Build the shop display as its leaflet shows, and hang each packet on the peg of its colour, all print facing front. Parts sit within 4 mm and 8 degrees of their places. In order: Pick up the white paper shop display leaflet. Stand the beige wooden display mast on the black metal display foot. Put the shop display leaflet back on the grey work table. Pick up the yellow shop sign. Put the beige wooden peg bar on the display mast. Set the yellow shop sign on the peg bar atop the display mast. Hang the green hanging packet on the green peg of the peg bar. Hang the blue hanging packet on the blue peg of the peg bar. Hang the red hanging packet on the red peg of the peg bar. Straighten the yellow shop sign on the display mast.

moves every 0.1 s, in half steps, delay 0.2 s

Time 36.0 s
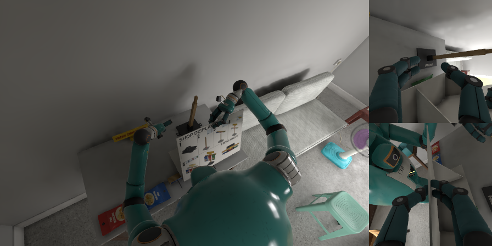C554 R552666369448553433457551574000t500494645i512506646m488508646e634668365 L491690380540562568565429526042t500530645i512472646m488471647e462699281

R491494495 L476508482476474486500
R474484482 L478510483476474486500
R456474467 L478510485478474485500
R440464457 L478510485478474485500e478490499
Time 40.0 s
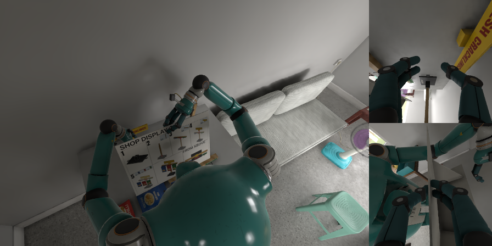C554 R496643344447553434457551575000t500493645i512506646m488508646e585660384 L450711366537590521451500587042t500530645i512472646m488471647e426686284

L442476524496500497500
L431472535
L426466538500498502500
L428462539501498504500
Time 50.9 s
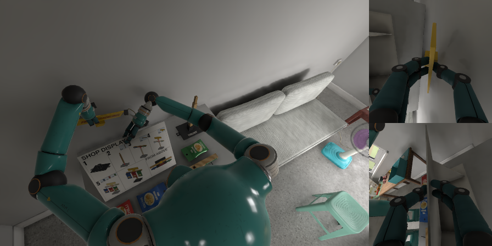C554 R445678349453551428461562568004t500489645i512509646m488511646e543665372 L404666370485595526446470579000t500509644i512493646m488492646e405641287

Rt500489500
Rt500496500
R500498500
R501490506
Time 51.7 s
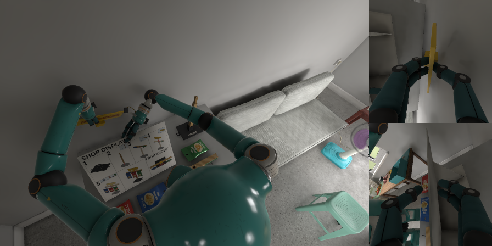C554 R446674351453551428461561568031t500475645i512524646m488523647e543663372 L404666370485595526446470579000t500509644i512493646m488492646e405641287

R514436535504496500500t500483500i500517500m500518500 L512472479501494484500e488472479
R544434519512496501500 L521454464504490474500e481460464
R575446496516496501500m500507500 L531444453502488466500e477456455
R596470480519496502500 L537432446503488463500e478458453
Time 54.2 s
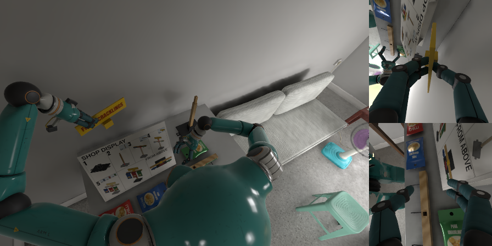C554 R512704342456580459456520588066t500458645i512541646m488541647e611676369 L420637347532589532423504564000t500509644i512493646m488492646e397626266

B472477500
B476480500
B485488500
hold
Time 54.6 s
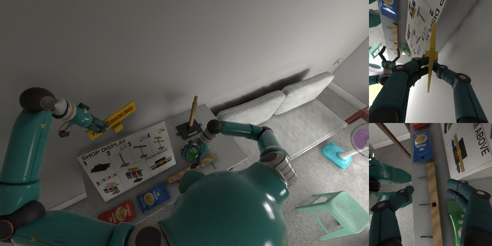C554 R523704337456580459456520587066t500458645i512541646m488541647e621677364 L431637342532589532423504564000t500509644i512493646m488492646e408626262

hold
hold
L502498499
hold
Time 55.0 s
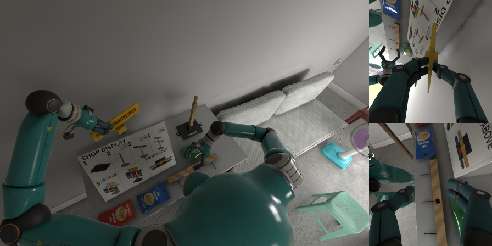C554 R527704335456580459456520588066t500458645i512541646m488541647e626677362 L435637341532589532423504564000t500509644i512493646m488492646e413626260

hold
hold
R517502508506498499500
R538504516513496499500
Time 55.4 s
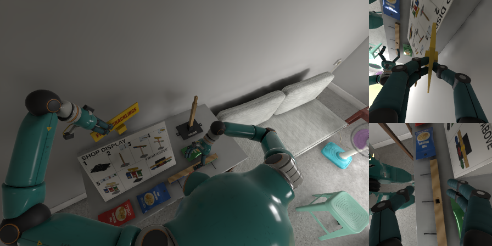C554 R527704336456580459456520588066t500458645i512541646m488541647e626677363 L435637341532589532423504564000t500509644i512493646m488492646e412626260

R558514522520494495500
R569524526525492493500
R569526530527492492500
R563524531525496493500
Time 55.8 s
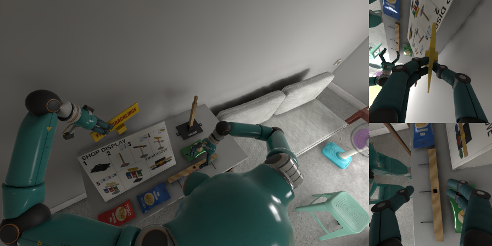C554 R537707339459585467453511588066t500458645i512541646m488541647e633673362 L435637341532589532423504564000t500509644i512493646m488492646e412626260

R538526520515498495500
R510526507
R497516499
R497506499
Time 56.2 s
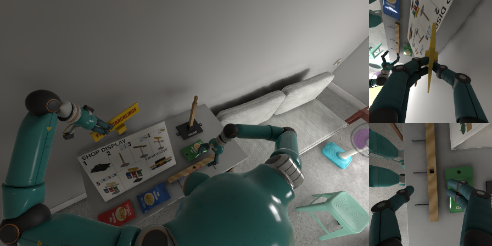C554 R547712345463590479451500587066t500458645i512541646m488541647e644666358 L435637341532589532423504564000t500509644i512493646m488492646e412626260

hold
hold
hold
R496518500t500504501i500496501m500496500
R492538497t500505501i500495501m500495500
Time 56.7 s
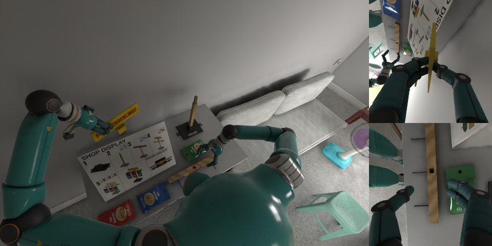C554 R547714345463591479451501587066t500458645i512541646m488541647e643668358 L435637341532589532423504564000t500509644i512493646m488492646e412626260

R489558494501502502500t500505500i500495500m500495500
R486568493t500505500i500495500m500495500
R489558494t500505500i500495500m500495500
R491542495t500503500i500498500m500498500
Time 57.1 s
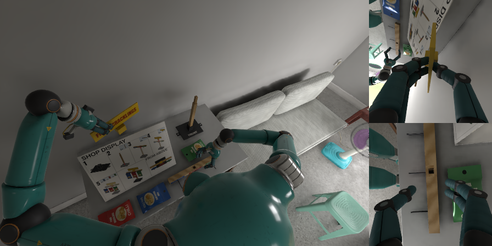C554 R545723344463590479452500587057t500462646i512537647m488537647e642672355 L435637341532589532423504564000t500509644i512493646m488492646e412626260

R492532497t500513497i500490498m500490498
R494528496t500505499i500496499m500496499
R497518497t500513497i500489498m500489498
Rt500495501i500503501m500503501
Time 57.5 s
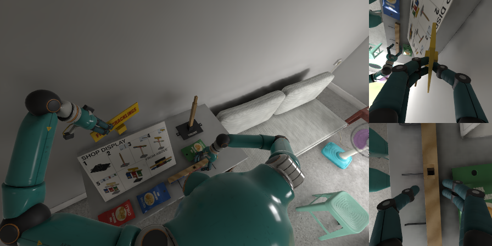C554 R543733343463590479452500588041t500472644i512529646m488529646e640678353 L435637341532589532423504564000t500509644i512493646m488492646e412626260

hold
Rt500501502i500498501m500498501
Rt500510501i500489500m500489500
Rt500511500i500488500m500488500
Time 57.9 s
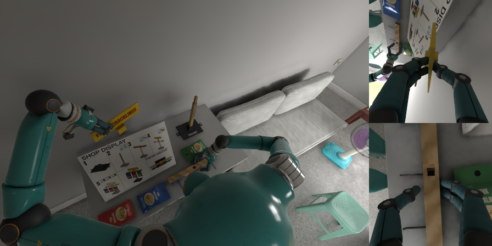C554 R543734343463590479452500588041t500471645i512529646m488529646e639680352 L435637341532589532423504564000t500509644i512493646m488492646e412626260

Rt500506498i500495499m500495499
Rt500515493i500489496m500490496
Rt500525487i500481492m500481492
R500498500t500527486i500479491m500479491
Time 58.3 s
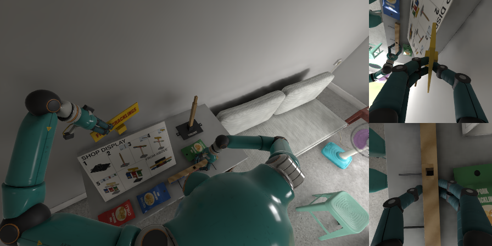C554 R543734343463590479452500588026t500478645i512522647m488522647e639680352 L435637341532589532423504564000t500509644i512493646m488492646e412626260

R500492500t500528486i500476490m500476491
R500484500
R500468500
R500454500
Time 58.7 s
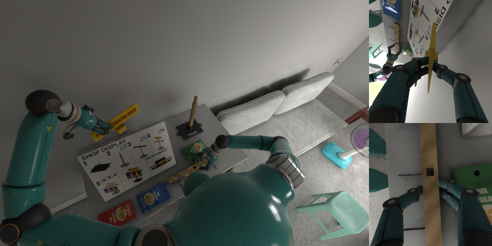C554 R543733343463591479452500588023t500480644i512521646m488521646e640679352 L435637341532589532423504564000t500509644i512493646m488492646e412626260

R499444503
R500442500
R500450500
R498464501
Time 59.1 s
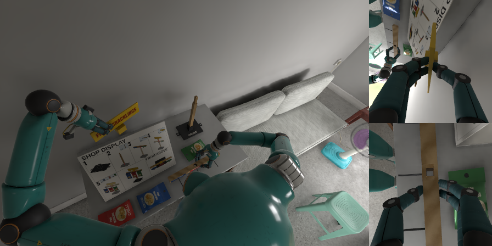C554 R543725343463591480452500588023t500480644i512521646m488521646e639676355 L435637341532589532423504564000t500509644i512493646m488492646e412626260

R500480500
hold
hold
hold
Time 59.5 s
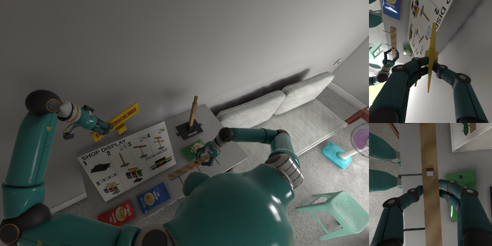C554 R543717343463591480452500588023t500480644i512521646m488521646e639672358 L435637341532589532423504564000t500509644i512493646m488492646e412626260

R499480516
R497456532
R495434551
R495420562501500502500
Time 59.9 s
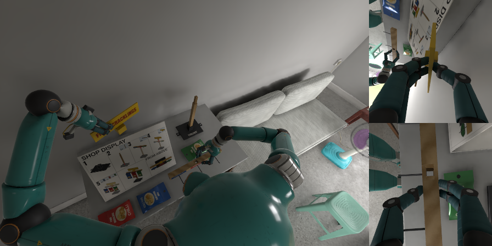C554 R543715344463591480452500588023t500480644i512521646m488521646e639671358 L435637341532589532423504564000t500509644i512493646m488492646e412626260

R493412567
R496414568
R494416569
R494416569
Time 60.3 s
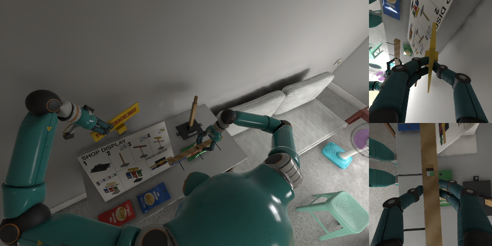C554 R542696358462590480452499588023t500480644i512521646m488521646e637661365 L435637341532589532423504564000t500509644i512493646m488492646e412626260

R493416571501498502500
R494418573
R494418573
R495418571
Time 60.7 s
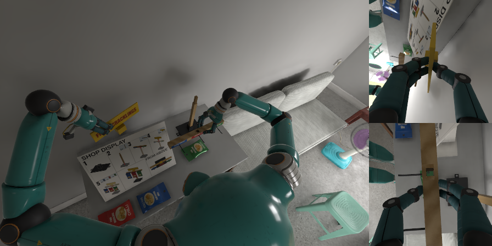C554 R540678374462590480451499587023t500480644i512521646m488521646e633652371 L435637341532589532423504564000t500509644i512493646m488492646e412626260

R494420573
R492422574
R493424576501500502500
R495426579e459442517
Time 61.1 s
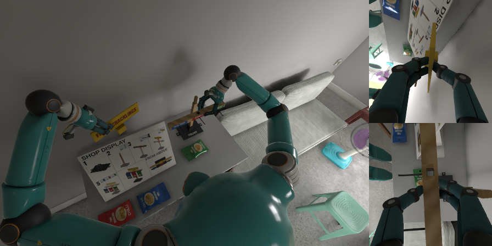C554 R539660390462590480451499587023t500480644i512521646m488521646e625643376 L435637341532589532423504564000t500509644i512493646m488492646e412626260

R493442585503500501500e458440513
R493462585e460444509
R495500557t500527487m500476490e479474503
R500530524503502501500
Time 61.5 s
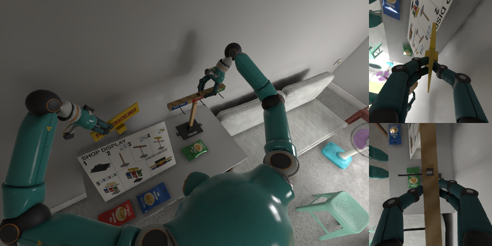C554 R538646408461590480450498587023t500480644i512521646m488521646e614631380 L435637341532589532423504564000t500509644i512493646m488492646e412626260

R501526506
hold
R499500498
hold
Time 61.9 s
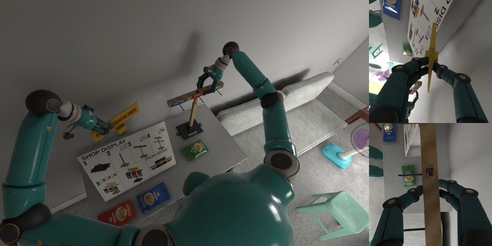C554 R538649413460590481451497587023t500480644i512521646m488521646e612629381 L435637341532589532423504564000t500509644i512493646m488492646e412626260

hold
hold
E493500
E471500
E439500
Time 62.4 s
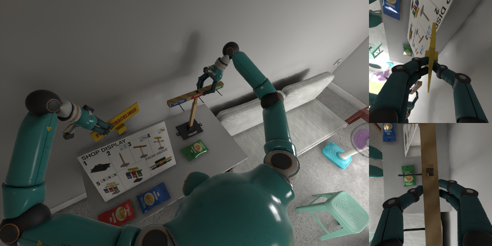C554 R537649413460590481451497587023t500480644i512521646m488521646e612629381 L435637341532589532423504564000t500509644i512493646m488492646e412626260

E405500
E379500
E365500
Rt500527488i500475489 E365500
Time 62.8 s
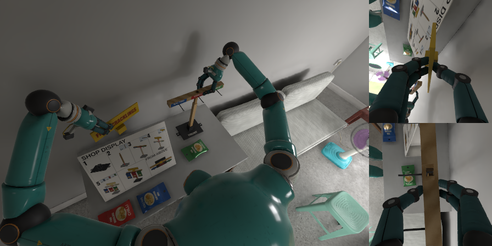C554 R537649413460590481451497587023t500480644i512521646m488521646e612629381 L435637341532589532423504564000t500509644i512493646m488492646e412626260

E381500
E409500
E445500
hold
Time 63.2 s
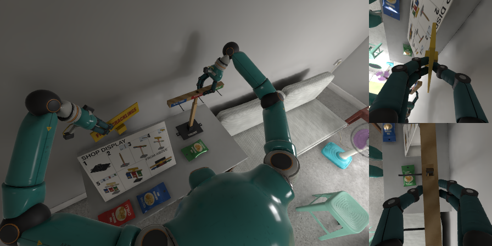C554 R537649413460590481451497587023t500480644i512521646m488521646e612629381 L435637341532589532423504564000t500509644i512493646m488492646e412626260

hold
hold
hold
hold
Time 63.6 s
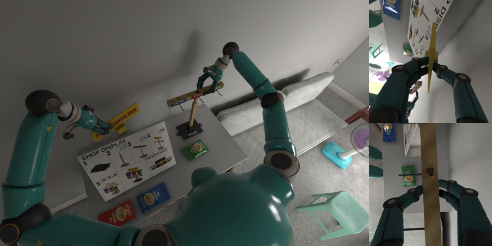C554 R537649413460590481451497587023t500480644i512521646m488521646e612629381 L435637341532589532423504564000t500509644i512493646m488492646e412626260

hold
R501502504498500502500 Lt500474484i500523487m500523488
R501506506495498503500
R499508504496498501500
R500506500
R500506500
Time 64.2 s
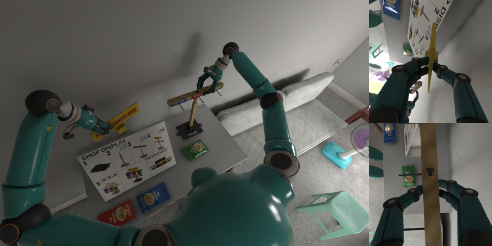C554 R538650414460589479450498587023t500480644i512521646m488521646e612630381 L435637341532589532423504564000t500509644i512493646m488492646e412626260

R500508500
R500510500
R500512500
R500516500
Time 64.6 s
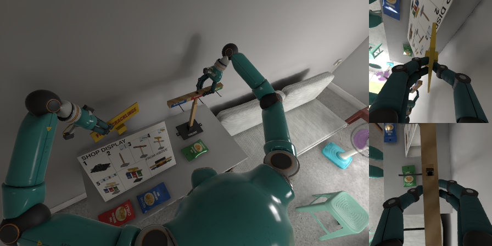C554 R537652414460589479450498587023t500480644i512521646m488521646e612631381 L435637341532589532423504564000t500509644i512493646m488492646e412626260

R500518498
R502522498
R502524500
R500526500
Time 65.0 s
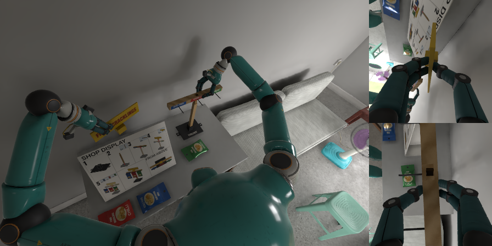C554 R537656414460589479450498587023t500480644i512521646m488521646e613633381 L435637341532589532423504564000t500509644i512493646m488492646e412626260

R500524500
R500524500
R500520500
R500516500
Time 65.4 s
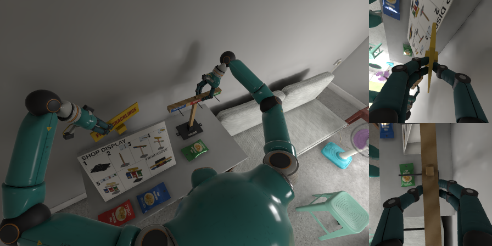C554 R538662414460589479450498587023t500480644i512521646m488521646e614636380 L435637341532589532423504564000t500509644i512493646m488492646e412626260

R500512500
R500506500
hold
hold
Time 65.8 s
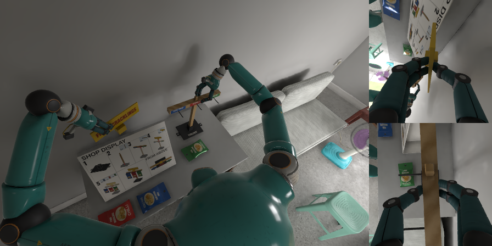C554 R537665414460589479450498587023t500480644i512521646m488521646e614637380 L435637341532589532423504564000t500509644i512493646m488492646e412626260

R500504500t500514495i500487496m500487496
Rt500500501i500499500m500499500
Rt500499500i500501500m500501500
Rt500498500i500503500m500503500
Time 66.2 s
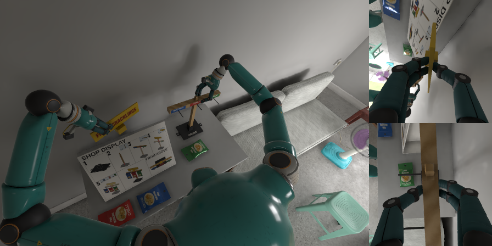C554 R537665414460589479450498587024t500479645i512521646m488521646e614638380 L435637341532589532423504564000t500509644i512493646m488492646e413626260

R500502500t500497499i500504500m500504500
Rt500493500i500507500m500507500
Rt500492500
hold
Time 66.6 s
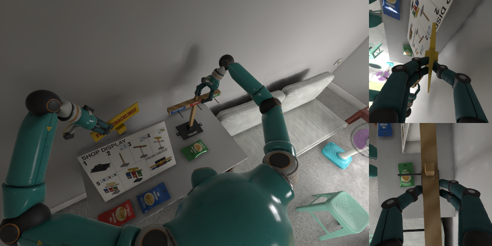C554 R537665414460589479450498587030t500476645i512524646m488524646e614638380 L435637341532589532423504564000t500509644i512493646m488492646e412626260

Ri500502500m500502500
hold
R504494501m500501500
R510484502
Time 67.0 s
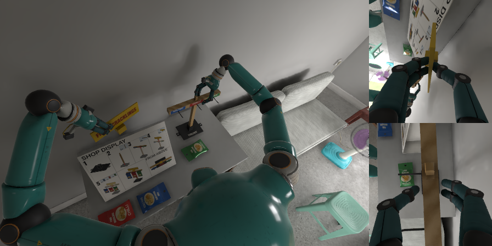C554 R537665414460589479450498587043t500469645i512530646m488529646e615638380 L435637341532589532423504564000t500509644i512493646m488492646e412626260

R515470505t500491500i500509500m500509500
R521456509t500483500i500518500m500517500
R521452505504490501500t500476500i500524500m500524500
R519460495510476504500t500473500i500527500m500527500
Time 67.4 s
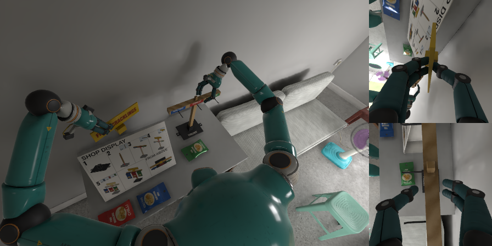C554 R539662415460589479450498587048t500467645i512532646m488532646e615636380 L435637341532589532423504564000t500509644i512493646m488492646e412626260

R515470484511466506500t500480501i500521500m500521500
R512476476511464506500i500515499m500515499
R509480469511464508500t500492500
R508486463513464508500t500495499i500503500m500503500
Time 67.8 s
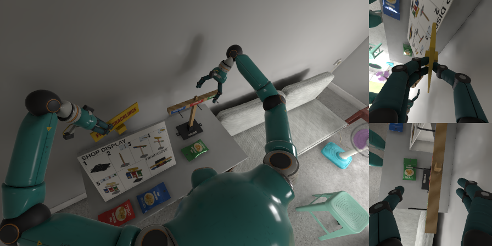C554 R544653414461589478438492578108t500437646i512562647m488562647e616632380 L435637341532589532423504564000t500509644i512493646m488492646e412626260

R506492461513464506500t500498499m500501500e521498493
R503496456511464506500e521496493
R501502454511464506500e526490492
R499508453511464508500e524492492
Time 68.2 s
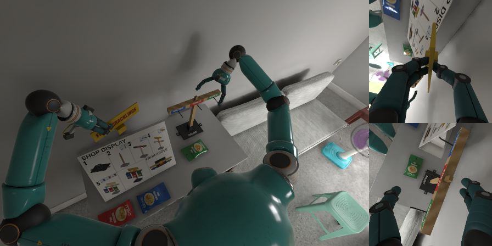C554 R545650405463590476418480554122t500430645i512569647m488569646e620632379 L435637341532589532423504564000t500509644i512493646m488492646e412626260

R497510453511464508500
R498516451511464508500
R496520453511464506500
R493522454511464506500
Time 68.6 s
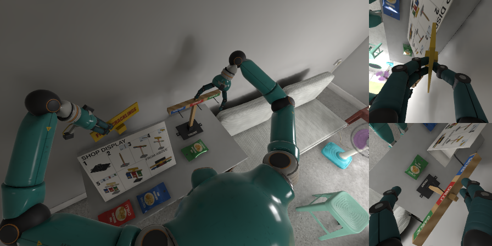C554 R545652394465590474408472527121t500430645i512569647m488569646e625631377 L435637341532589532423504564000t500509644i512493646m488492646e413625260

R491528454511464508500
R491532456511464508500
R491536458511464508500
R490538462511466506500
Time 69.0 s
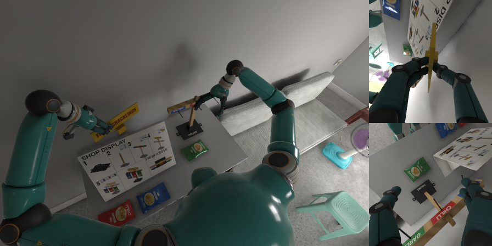C554 R544657384467591473406466499121t500430645i512569647m488569646e627635376 L435637341532589532423504564000t500509644i512493646m488492646e413626260

R488542464511466506500
R487546466511464508500
R487548469513464508500
R486550473513464506500
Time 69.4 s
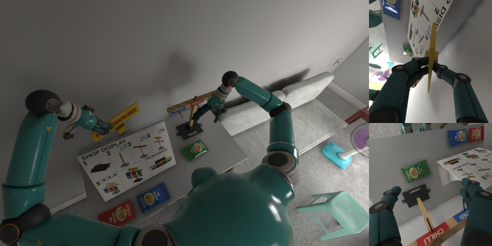C554 R541666375470591473412463471121t500430645i512569647m488569646e627640376 L435637341532589532423504564000t500509644i512493646m488492646e413626260

R486552475511464506500
R483556479511464508500
R485558481511466508500
R484560483513466506500
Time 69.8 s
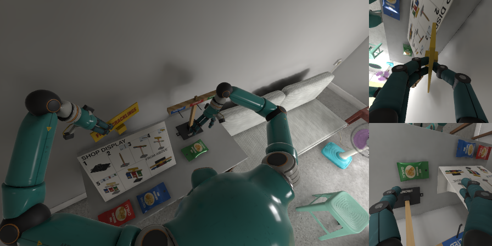C554 R539676370473592473424462448121t500430645i512569647m488569646e625647375 L435637341532589532423504564000t500509644i512493646m488492646e413626260

R484560487513464506500
R482560489513464508500
R481562493511466508500
R483564493511464506500
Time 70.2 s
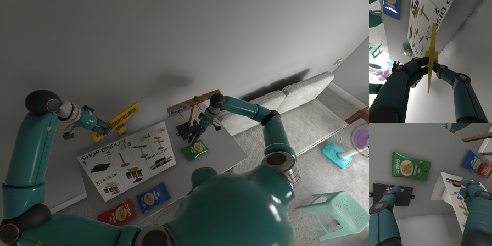C554 R535689367475593475443464426121t500430645i512569647m488569646e622654375 L435637341532589532423504564000t500509644i512493646m488492646e413626260

R483562495513464506500
R482562497513466508500
R486556498511470508500
R488544498509474506500
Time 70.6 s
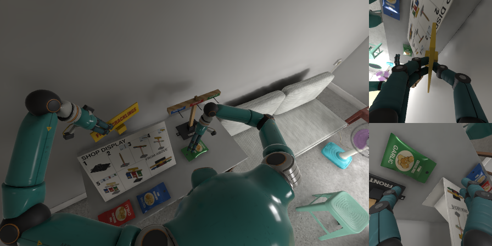C554 R531705365477594477471470409121t500430645i512569647m488569646e618662373 L435637341532589532423504564000t500509644i512493646m488492646e413626260

R492528499508484503500
hold
R500502500
R500500500500500500500
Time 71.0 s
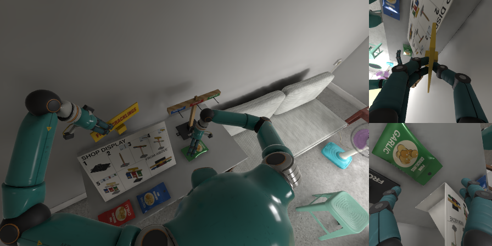C554 R528713365477595478487475404121t500430645i512569647m488569646e616666372 L435637341532589532423504564000t500509644i512493646m488492646e413626260

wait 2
B499499498
B497495493
B493488486
B489482478
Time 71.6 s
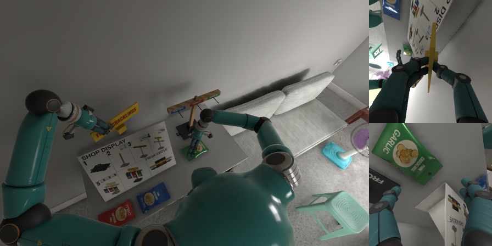C554 R529713365477595479487475404121t500430645i512569647m488569646e616666372 L436637341532589532424504564000t500509644i512493646m488492646e413626260

R506500501 B486477472
B484473466
B481469462
B480467459
